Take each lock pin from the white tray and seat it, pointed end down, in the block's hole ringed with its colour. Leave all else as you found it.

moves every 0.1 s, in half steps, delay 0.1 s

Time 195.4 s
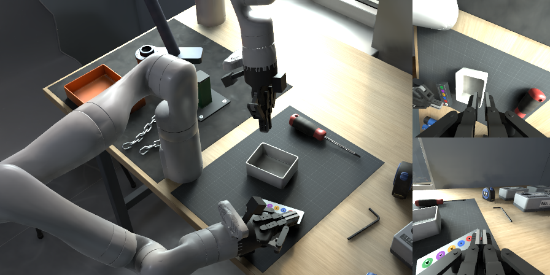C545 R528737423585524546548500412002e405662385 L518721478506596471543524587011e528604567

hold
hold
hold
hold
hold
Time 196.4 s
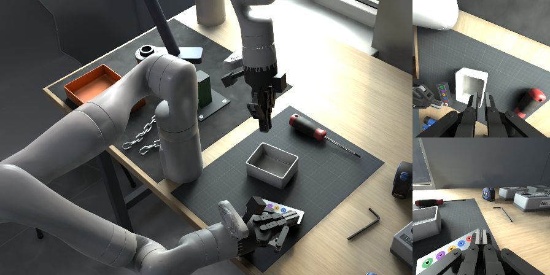C545 R528737423585524546548500412002e405662385 L518721478506596471543524587011e528604567

hold
hold
hold
R500504500
hold
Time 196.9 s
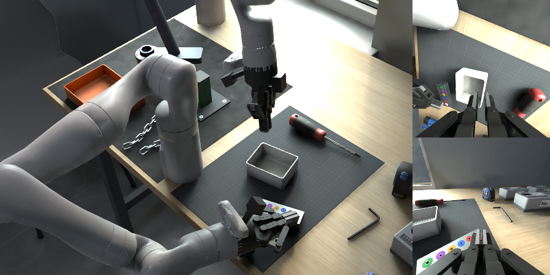C545 R528737423585524546548500412002e405662385 L518721478506596471543524587011e528604567

hold
hold
hold
hold
hold
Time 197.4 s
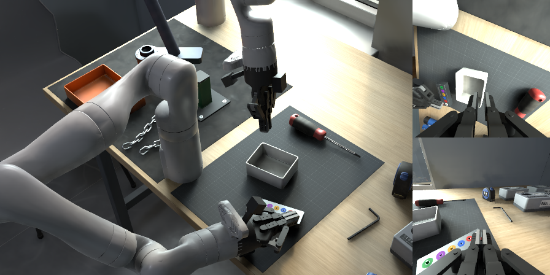C545 R528737423585524546548500412002e405662385 L518721478506596471543524587011e528604567

hold
hold
hold
hold
hold
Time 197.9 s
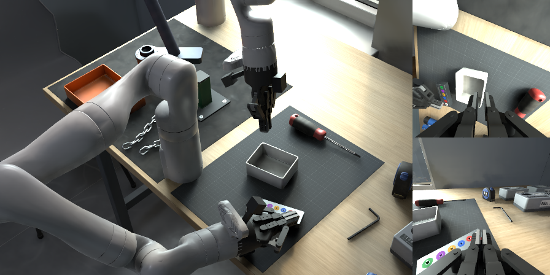C545 R528737423585524546548500412002e405662385 L518721478506596471543524587011e528604567

hold
hold
hold
hold
hold
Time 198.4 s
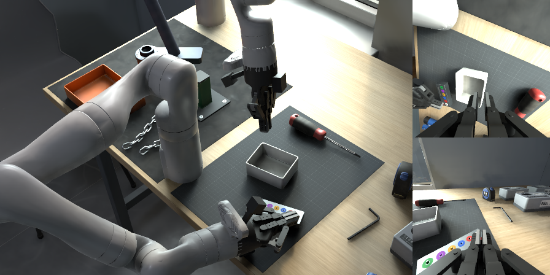C545 R528737423585524546548500412002e405662385 L518721478506596471543524587011e528604567

hold
hold
R500494500
R500486500497500503500
R499486502488500511500
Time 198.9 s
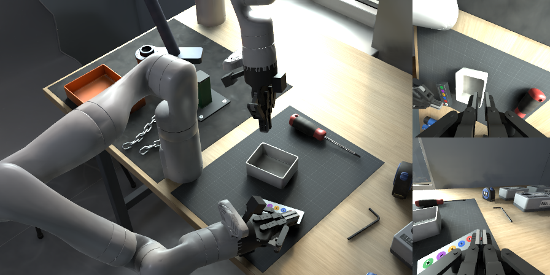C545 R528736423585525546548500412002e405659385 L518721478506596471543524587011e528604567

R501494504478498522500
R501496509468494532500
R501496511461492540500
R499498510460490544500
R501498511460488544500
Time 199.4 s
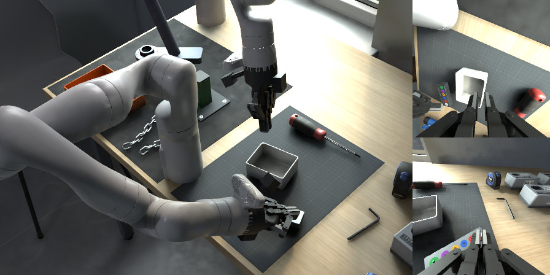C545 R528735425569562538555490417002e423626387 L518721478506596471543523587011e528604567

R501498511463488542500
R501498511471490537500
R502500507478492528500
R502500507481490525500
R502500507481490525500
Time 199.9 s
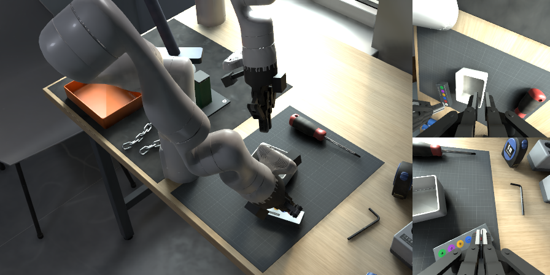C545 R529735428542588523566488426002e461594400 L518721478506596472543523587011e528604567

R503500505482492523500
R503500505485492520500e601454576
R501500504487494521500e589466574
R501500504487494521500e586472577
R501500504487492521500
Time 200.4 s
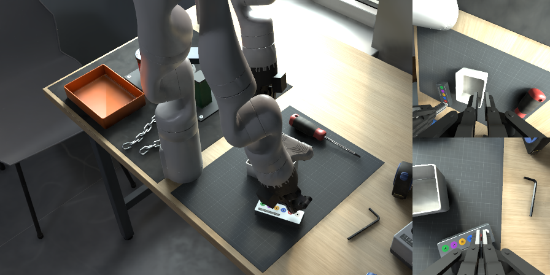C545 R529735429523597512573492432002e487583420 L518721478506596471543523587011e528604567

R503500505487492521500
R503500505489492521500
R503502505489494521500e569496576
R501502504487492521500e563500570
R499502504490494518500e547502554
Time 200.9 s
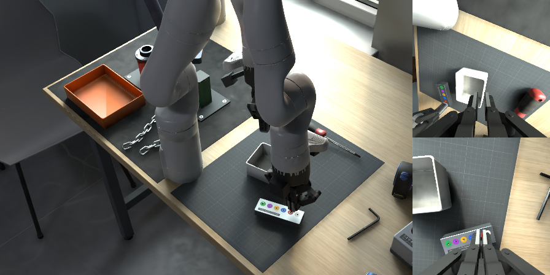C545 R530735430504600503578498438002e506580440 L518721478506596471543523587011e528604567

Re525502527
hold
hold
hold
hold
hold
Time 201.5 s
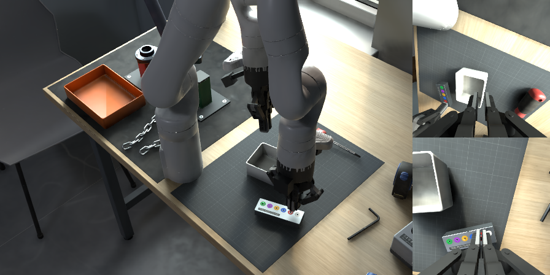C545 R529735430500600501579500439002e509581443 L518721478506596471543524587011e528604567

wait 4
R500506500
R499512502
R497512501
R497510501
R500506500
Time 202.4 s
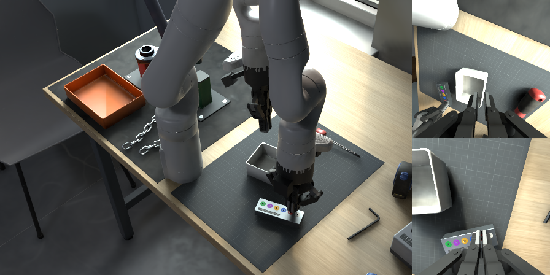C545 R529738430500600501579500439002e511582442 L518721478506596471543524587011e528604567

hold
hold
hold
hold
hold
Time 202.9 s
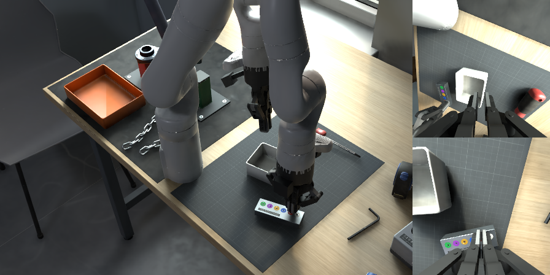C545 R529738430500600500579500439002e511582442 L518721478506596471543524587011e528604567

hold
hold
R500502500500500500505
hold
hold
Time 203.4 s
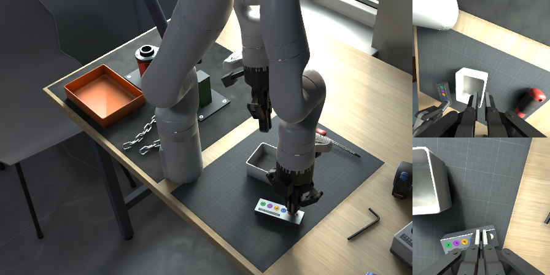C545 R529737431500600500579500438011e511582442 L518721478506596471543524587011e528604567

hold
hold
hold
hold
hold
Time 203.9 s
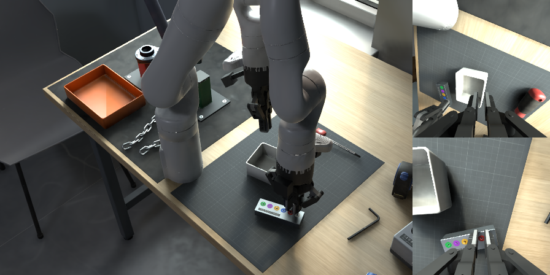C545 R529737431500600500579500438011e511582442 L518721478506596471543524587011e528604567

R500502500
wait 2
R500494500
R500488500
R500482500
R500482500
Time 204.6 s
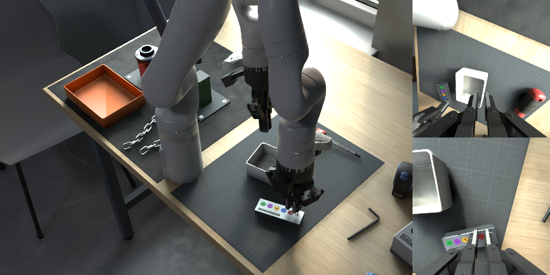C545 R529735431500600500579500438011e508580444 L518721478506596471543524587011e528604567

R500488500
R500496500
hold
hold
R501500498499518502540
R497500497499540502540
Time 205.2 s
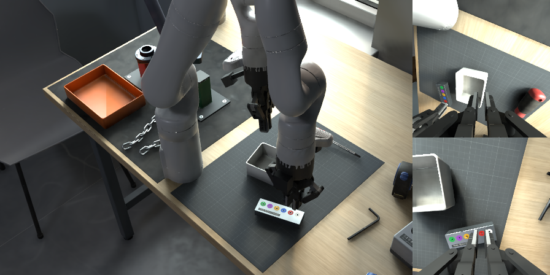C545 R529734430500600500578500437011e507580445 L518721478506596471543524587011e528604567

R495500496501560504540
R495500496501572504540
R496500494499576504500
R493500496499576504500
R493498496499574504500
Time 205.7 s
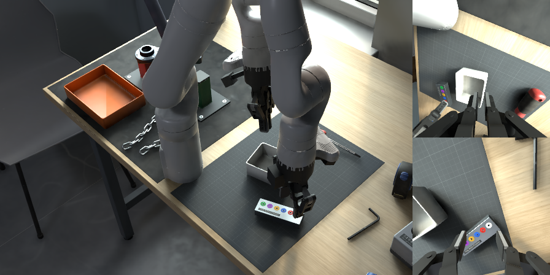C545 R528734429497600501526502403052e511580450 L518721478506596471543523587011e528604567

R493498496498572506500e525506527
R494500494498570506500e532510536
R496500494499558504500e530510531
R499500497499542504500e520508522
R498500499499524504500
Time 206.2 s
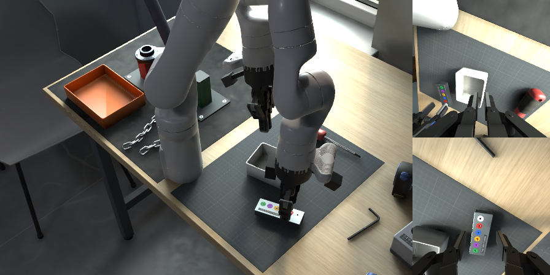C545 R526733428494600503464501407052e518582457 L518721478506596471543523587011e528604567

hold
hold
hold
hold
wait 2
R500518500
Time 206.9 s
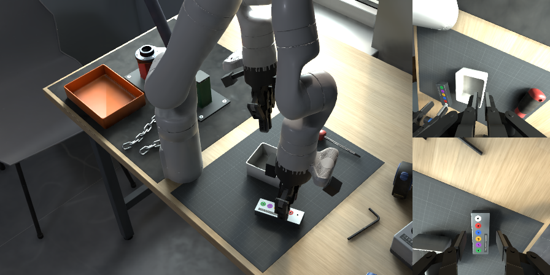C545 R526733428493600503457500410052e519583458 L518721478506596471543524587011e528604567

R499534502
R497534501
R500522500
R500516500
R502510501
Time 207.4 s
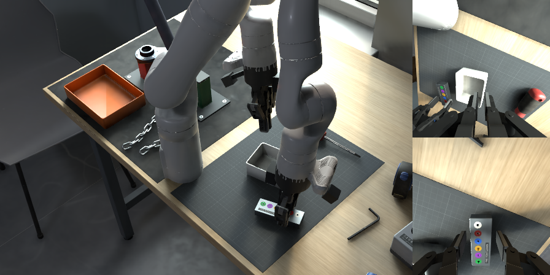C545 R526740428493600503457500409052e524587452 L518721478506596471543524587011e528604567

R500504500
hold
hold
hold
R500500500500500500474
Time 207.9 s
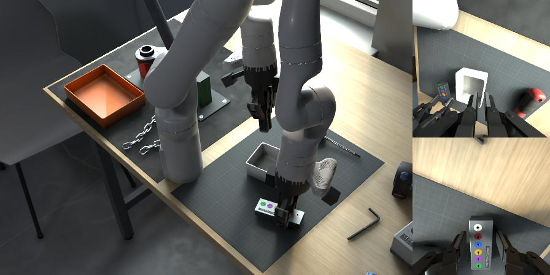C545 R526741428493600503457500410052e525587452 L518721478506596471543524587011e528604567

hold
hold
hold
hold
hold
hold
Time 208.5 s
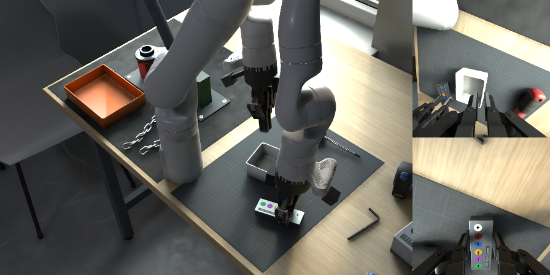C545 R526741428493600503457500410035e525587451 L518721478506596471543524587011e528604567

hold
R497498501500502500500
R493494502500506500500
R480492504501514498500
R469496504500524500500
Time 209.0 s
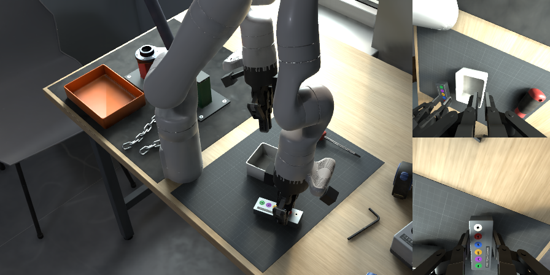C545 R524740429494600503452500412035e523586451 L518721478506596471543524587011e528604567

R462498506500530500500
R460498508500530500500
R464500507500526500500
R473504504499518502500
R487504502499510502500
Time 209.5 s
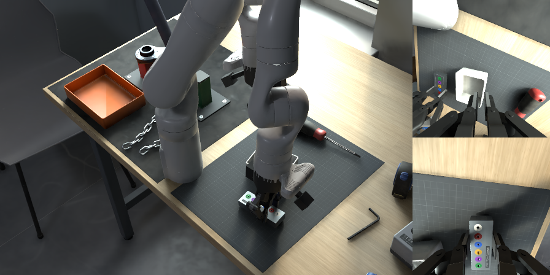C545 R515741430495600505432500426035e519585447 L518721478506596471543524587011e528604567

R493504502
hold
hold
hold
R500502500501500498517
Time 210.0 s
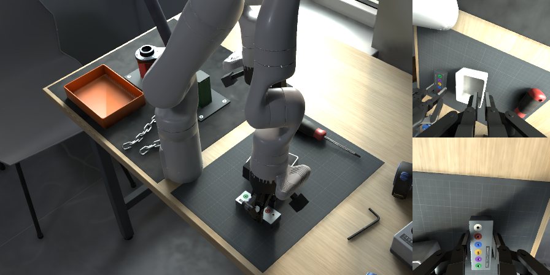C545 R514741431494600505431500427035e519585446 L518721478506596471543524587011e528604567

hold
hold
hold
hold
hold
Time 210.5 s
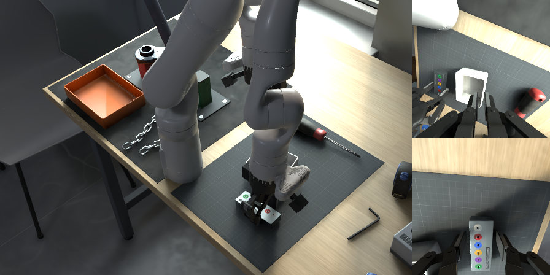C545 R514741431495600505431500427053e519585445 L518721478506596471543524587011e528604567

hold
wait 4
R500484500
R500466500
R503452499
R498450499
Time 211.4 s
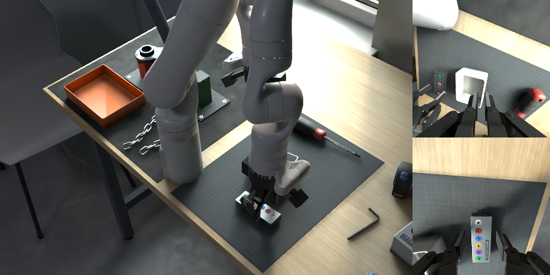C545 R514735430496600505431501427053e514581453 L518721478506596471543523587011e528604567

R485468499506504496500
R472488497514506490500
R463498496517506487500
R464498494518506485500
R463498496518506485500
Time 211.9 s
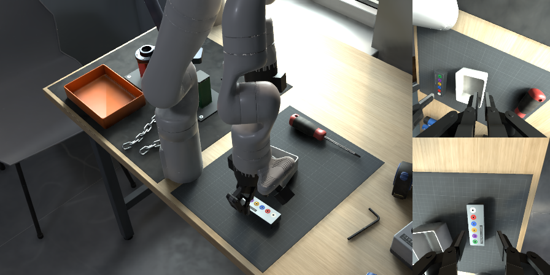C545 R507730430505599516429515431053e502578444 L518721478506596471543524587011e528604567

R464498494520506485500
R461498495520506484500e475516428
R456498494523508482500e470524414
R449498494526508479500e460534398
R449498494526508479500
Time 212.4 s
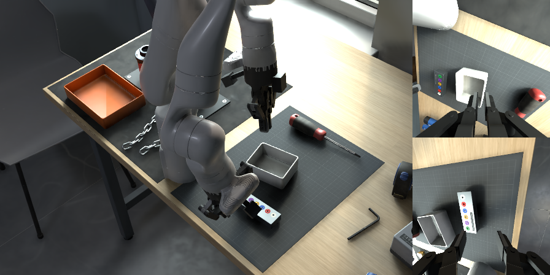C545 R495729428523591534430540441053e492583423 L518721478506596471543524587011e528604567

R458500494522508484500
R469500498518504489500
R485500499
hold
R500502500
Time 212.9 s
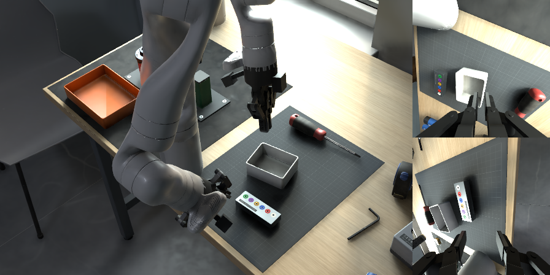C545 R489729427532584544432553449053e486589410 L518721478506596471543524587011e528604567

hold
R500500500
hold
hold
hold
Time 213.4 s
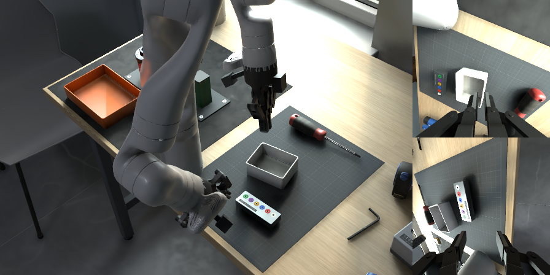C545 R489729427532584544432553449053e486589410 L518721478506596471543524587011e528604567

hold
hold
hold
hold
hold
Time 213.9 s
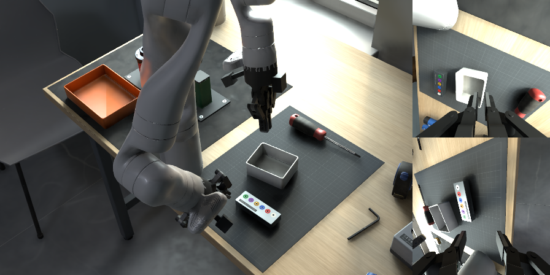C545 R489729427532584544432553449053e486589410 L518721478506596471543524587011e528604567

done
